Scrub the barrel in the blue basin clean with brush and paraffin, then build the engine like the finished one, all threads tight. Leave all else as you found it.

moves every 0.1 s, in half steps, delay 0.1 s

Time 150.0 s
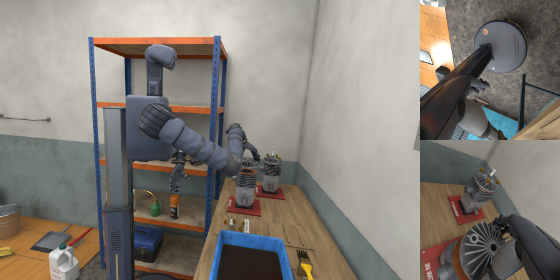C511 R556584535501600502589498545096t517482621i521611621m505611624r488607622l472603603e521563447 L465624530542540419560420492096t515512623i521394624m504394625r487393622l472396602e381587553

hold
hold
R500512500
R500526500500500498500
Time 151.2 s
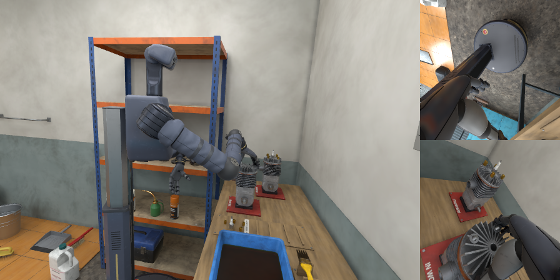C511 R556593535501600502589498545096t517482621i521611621m505611624r488607622l472603603e519567446 L465624530542540419560420491096t515512623i521394624m504394625r487393622l472396602e381587553

hold
hold
R500498500
R500498500500500500500
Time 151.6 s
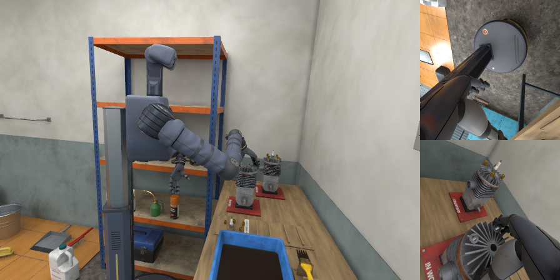C511 R556592535501600502589498545096t517482621i521611621m505610625r488607622l472603603e519567446 L465624530542540419560420491096t515512623i521394624m504394625r487393622l472396602e381587553

hold
hold
hold
R498500500t497527505i499477505m501483502r502493502
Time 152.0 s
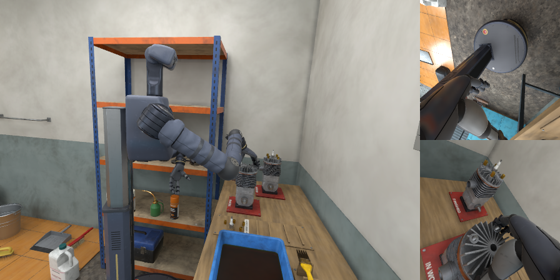C511 R556593535501600502589499545096t517482621i521611621m505611625r488607622l472603603e519566446 L465624530542540419560420491096t515512623i521394624m504394625r487393622l472396602e381587553

R500502500t498506502i500494502m500495501r500498501
R500504500502500498500t500499500i500501500m500501500r500501500l500501500
Rt500498499i500501499m500502499r500502499l500502499
Rt500497498i500502498m500503498r500503498l500503498
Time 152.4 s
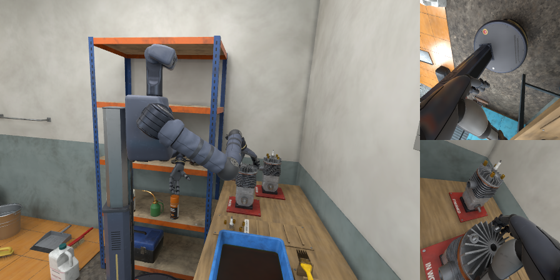C511 R556593535501600503589498545096t517478619i522614620m505612624r488609622l472603603e519567446 L465623529542540419560420491096t515512623i521394624m504394625r487393622l472396602e381587553

Rt500497497i499503497m500504496r500504497l500506496
Rt499492494i499513490m500511491r500514490l499516487
Rt500492494i500511493
Rt497496496i500505497m500506495
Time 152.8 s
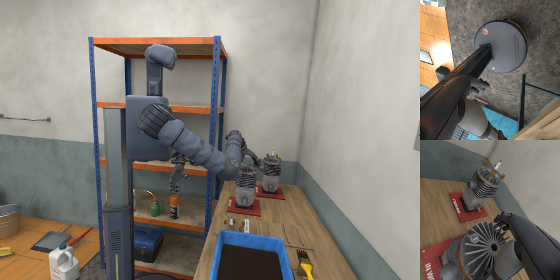C511 R556593535502600503589497545096t517472615i521622613m505621617r488619615l471614595e519567446 L465624530542540419560420492096t515512623i521394624m504394625r487393622l472396602e381587553

Rt499499498i500499501
Rt499501500i500498502
hold
hold
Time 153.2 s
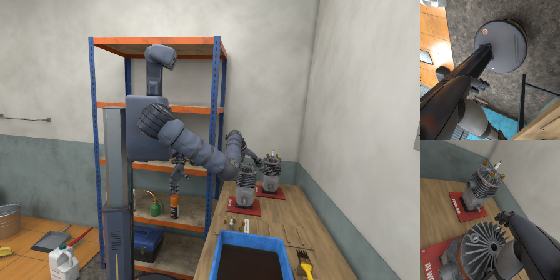C511 R556593535502600503589497545096t515470612i521623613m505624614r488624611l471619590e519567446 L465624530542540419560420491096t515512623i521394624m504394625r487393622l472396602e381587553

hold
R500494498
R500476500
R500458500500498500500
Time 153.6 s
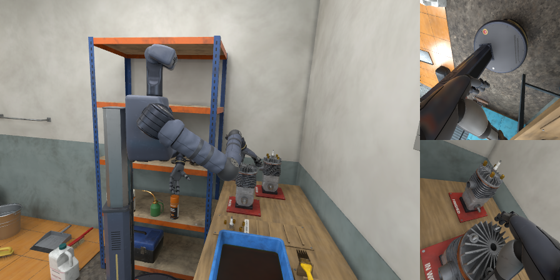C511 R556592535502600503589497545096t515470613i521623613m505624614r488624611l471620590e519567446 L465624530542540419560420491096t515512623i521394624m504394625r487393622l472396602e381587553

R500448500498494500500
R500444500498490500500
R500440502498482502500
R500444502496480502500
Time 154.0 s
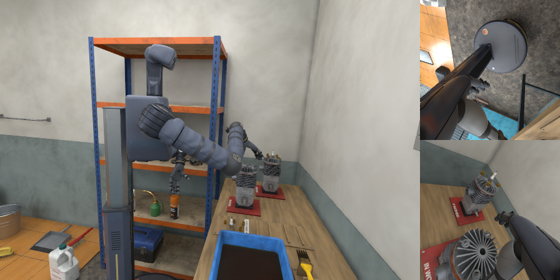C511 R556581535501600502587498550096t515470613i521623613m505624614r488624611l471620590e522562447 L465624530542540419560420492096t515512623i521394624m504394625r487393622l472396602e381587553

R500466500498488502500
R500490500500496500500
hold
hold
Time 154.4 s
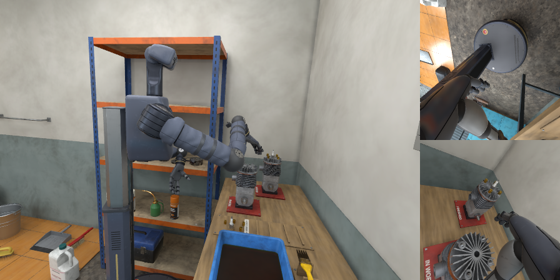C511 R556574535501600501582499557096t515470613i521623613m505624614r488624611l471620590e524558447 L465624530542540419560420492096t515512623i521394624m504394625r487393622l472396602e381587553

R500500498
hold
Rt500501501i500499501m499498500
Rt500504503i498495504m499482502r499488504l500498502
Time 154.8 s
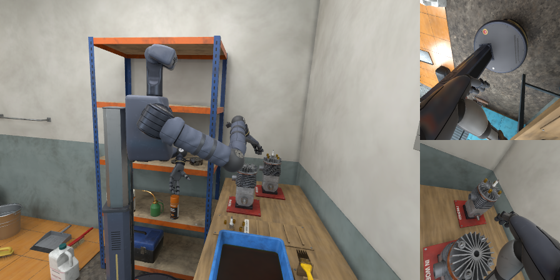C511 R556574535501600501582499557096t515470613i521623613m505624614r488624611l471620590e524558447 L465623530542540419560420491096t515512623i521394624m504394625r487393622l472396602e381587553

Rt501509507i496489508m500441493r499454504l501479513
Rt500514508i495485508m502430473r501424478l505439510
Rt500513507i496487506m502447459r503435454l508425480
Rm502478469l507448458
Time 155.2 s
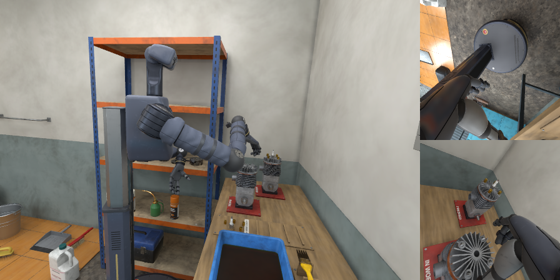C511 R556575535501600501582499557086t515482620i516610622m505556598r488557602l474573605e524558447 L465624530542540419560420491096t515512623i521394624m504394625r487393622l472396602e381587553

Rr501493477
Rm500498495l500499483
Rr500501497l500500494
Rr500500498l500501497
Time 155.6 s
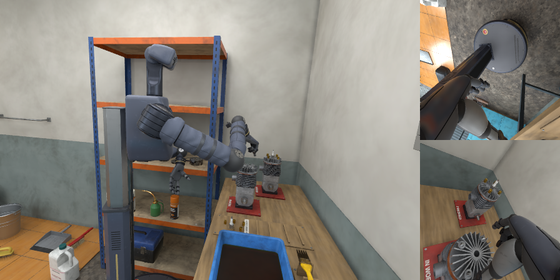C511 R556575535501600501582499557072t515488623i515606623m506544575r490540568l478539562e524558447 L465624530542540419560420491096t515512623i521394624m504394625r487393622l472396602e381587553

Rl501500498
hold
hold
hold
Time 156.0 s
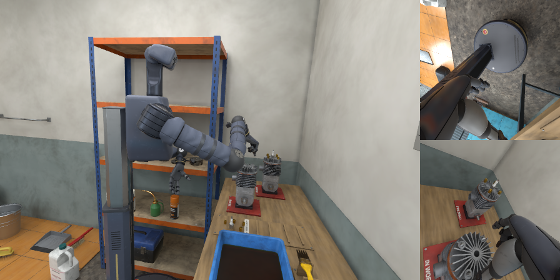C511 R556575535501600501582499557072t515488623i515606623m506543574r490540566l479539560e524558447 L465624530542540419560420491096t515512623i521394624m504394625r487393622l472396602e381587553

hold
hold
hold
hold
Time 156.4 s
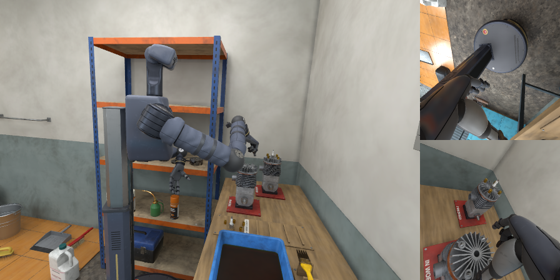C511 R556575535501600501582499557072t515488623i515606623m506543574r490540566l479539560e524558447 L465624530542540419560420491096t515512623i521394624m504394625r487393622l472396602e381587553

hold
hold
hold
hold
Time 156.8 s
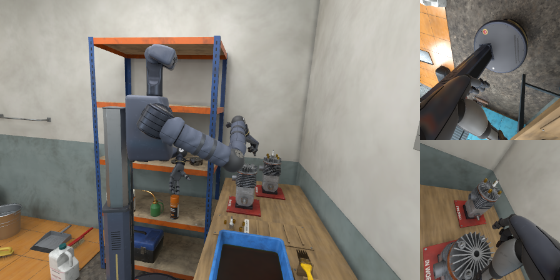C511 R556575535501600501582499557072t515488623i515606623m506543574r490540566l479539560e524558447 L465623530542540419560420491096t515512623i521394624m504394625r487393622l472396602e381587553

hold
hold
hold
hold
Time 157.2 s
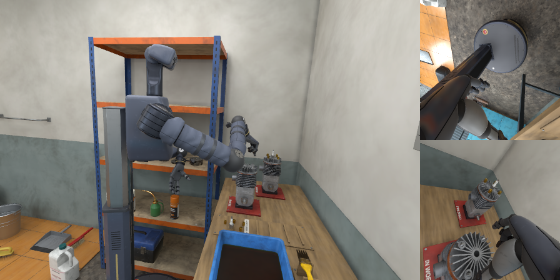C511 R556575535501600501582499557072t515488623i515606623m506543574r490540566l479539560e524558447 L465624530542540419560420491096t515512623i521394624m504394625r487393622l472396602e381587553

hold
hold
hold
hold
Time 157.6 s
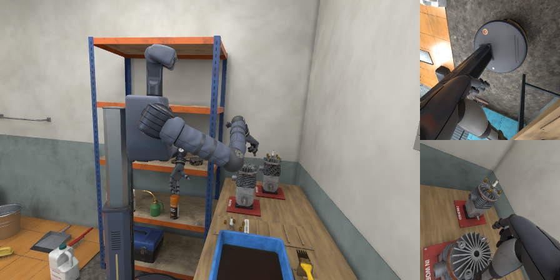C511 R556575535501600501582499557072t515488623i515606623m506543574r490540566l479539560e524558447 L465624530542540419560420491096t515512623i521394624m504394625r487393622l472396602e381587553

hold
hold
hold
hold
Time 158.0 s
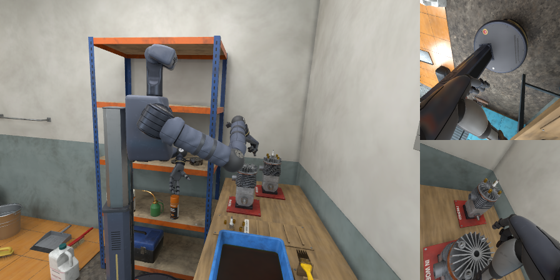C511 R556575535501600501582499557072t515488623i515606623m506543574r490540566l479539560e524558447 L465624530542540419560420491096t515512623i521394624m504394625r487393622l472396602e381587553

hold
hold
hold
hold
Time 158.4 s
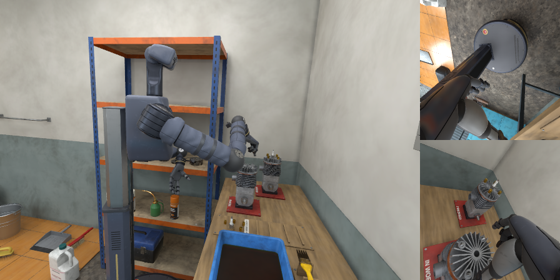C511 R556575535501600501582499557072t515488623i515606623m506543574r490540566l479539560e524558447 L465624530542540419560420491096t515512623i521394624m504394625r487393622l472396602e381587553

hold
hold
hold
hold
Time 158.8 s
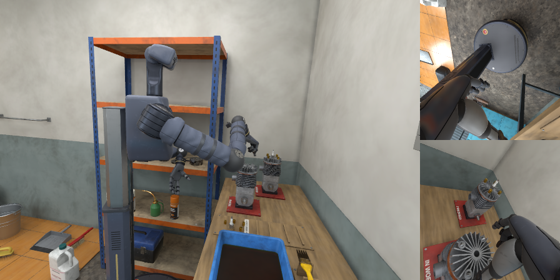C511 R556575535501600501582499557072t515488623i515606623m506543574r490540566l479539560e524558447 L465624530542540419560420491096t515512623i521394624m504394625r487393622l472396602e381587553

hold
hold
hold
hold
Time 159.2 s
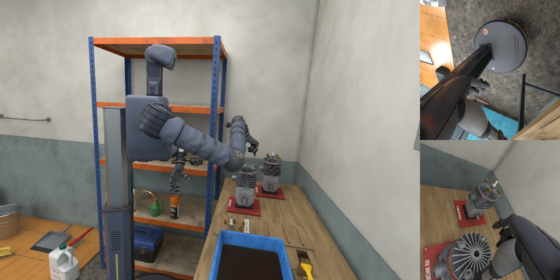C511 R556575535501600501582499557072t515488623i515606623m506543574r490540566l479539560e524558447 L465623530542540419560420491096t515512623i521394624m504394625r487393622l472396602e381587553

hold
R484504461500486500500
R469506419500474500500e500522410
R462508402500470500500e495522392
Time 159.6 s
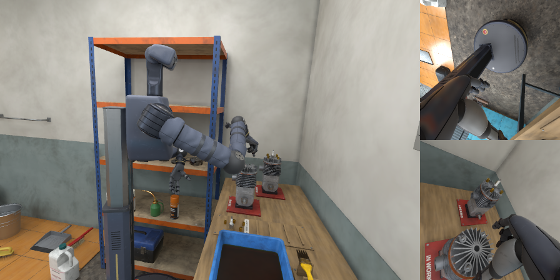C511 R554575530501600500578499562072t515488623i515606623m506543574r490540566l479539560e524559444 L465624530542540419560420492096t515512623i521394624m504394625r487393622l472396602e381587553

R462510402500470502500
R464516411500470502500
R467526421498472502500t500504501i500490502
R471538431498474500500t500512501i500482498
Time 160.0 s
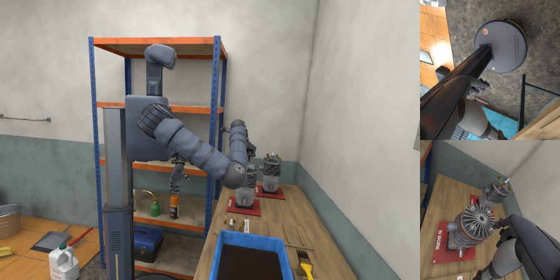C511 R546578510500600501563499578071t515488623i515605624m506543574r490540566l479539560e521564421 L465623529542540419560420491096t515512623i521394624m504394625r487393622l472396602e381587553

R475550439500474500500i500484496
R480564449500474502500t500511499i500487487
R482576459500476502500t500510493i501488485
R487588469498478500500t500513486i501489489
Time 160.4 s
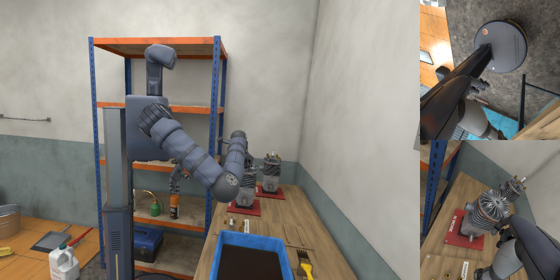C511 R541590497500600501546499589045t516502624i515582615m506543574r490540566l479539560e514568403 L465623529542540419560420491096t515512623i521394624m504394625r487393622l472396602e381587553

R489596476498478500500t500511484i501490495
R489598478500478500500t501512489i501494499
R489598478500480500500t501511495i501495500
R489596478500480500500t501510498i500496500
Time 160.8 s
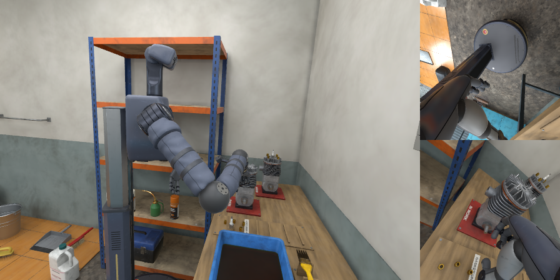C511 R539609492500600500532500595026t516516608i517571608m506543574r490540566l479539560e505573395 L465624530542540419560420492096t515512623i521394624m504394625r487393622l472396602e381587553

R491592480500480500500t500502499i500497500
R493586484500484500500t500499500i500498500
R496582490500490500500t500501500
R498576496t500503500
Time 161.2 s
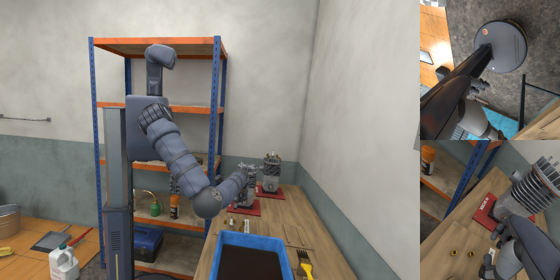C511 R537631488500600500518500598017t517523606i517567608m506543574r490540566l479539560e500576393 L465623530542540419560420491096t515512623i521394624m504394625r487393622l472396602e381587553

R498566498t500501500i500499500
R498538500t500502499i500496499m500501499r500500499l500500499
R500510500t500502500i500499500m500501500l500501500
Rt500503499i500498499l500500499
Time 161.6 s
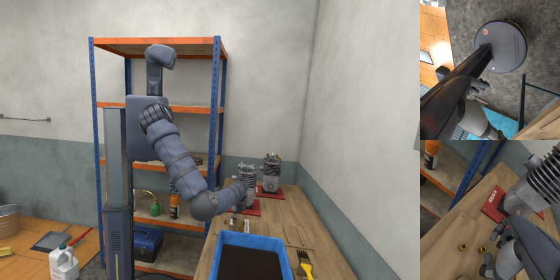C511 R536643487500600500517500599014t517526606i517566608m506543574r490540566l479539559e497580395 L465623530542540419560420491096t515512623i521394624m504394625r487393622l472396602e381587553

R500500500t501501500i500501500l500500501
R500502500i500501500
R500514500500498500500t500499501r500500501
R500526500
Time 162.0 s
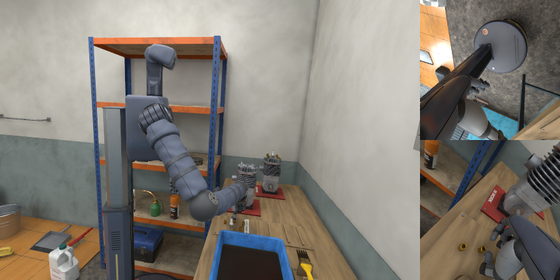C511 R537643487500600500517500599012t518528606i518566607m506544574r490540566l478539560e497580395 L465623530542540419560420491096t515512623i521394624m504394625r487393622l472396602e381587553

R500528500502498500500
R500526500
R500524500
R500520500
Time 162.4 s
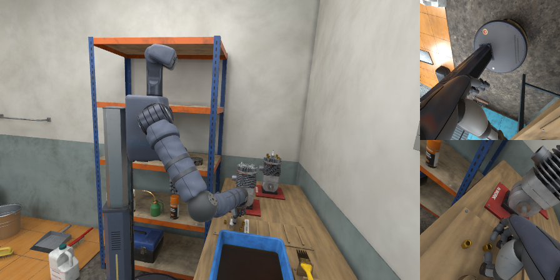C511 R537649487500600501516499599013t517527606i518566607m506544574r490540566l478539560e497581396 L465623530542540419560420491096t515512623i521394624m504394625r487393622l472396602e381587553

R500510500
hold
R500500500
Rt500505500i500495500
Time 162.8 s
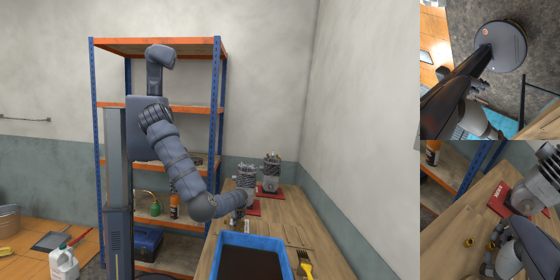C511 R537651487500600501516499599013t517527606i518566607m506544574r490540566l478539560e496582397 L465623530542540419560420491096t515512623i521394624m504394625r487393622l472396602e381587553

hold
Ri500495500
Ri500495500
Rt500501500i500495500
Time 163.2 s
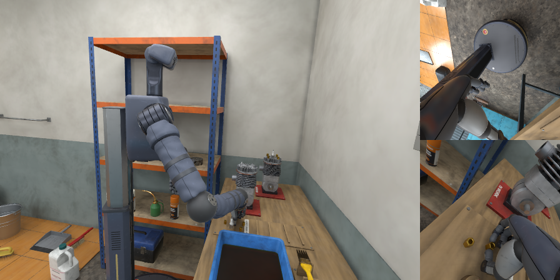C511 R537651487500600501516499599006t517532606i518562608m506544574r490540566l478539560e496582397 L465623530542540419560420491096t515512623i521394624m504394625r487393622l472396602e381587553

Rt501502500i501495500
Rt501503500i501495500
Rt500501499i500498499r500500499l500500499
Rt500504497i501495496m500500498r500500497l501500498
